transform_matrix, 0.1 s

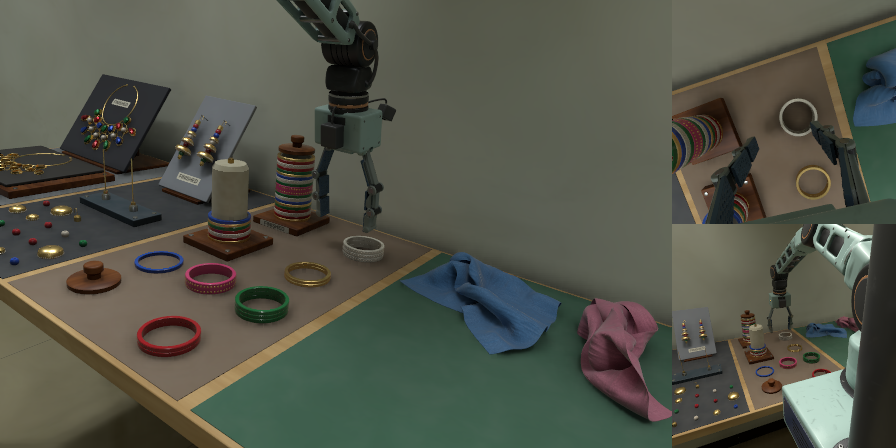R 726 -58 72, 12 -1 -99, -4 -100 1, 90. Base. Camera 14 -524 355, 78 53 -34, 59 -80 9
matrix: 0.992 -0.038 0.119 0.726 -0.037 -0.999 -0.010 -0.058 0.119 0.006 -0.993 0.072; gripper: 0.090
base: 0.000 0.000 0.000

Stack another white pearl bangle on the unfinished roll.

matrix: 0.990 -0.036 0.133 0.738 -0.035 -0.999 -0.014 -0.085 0.133 0.009 -0.991 0.063
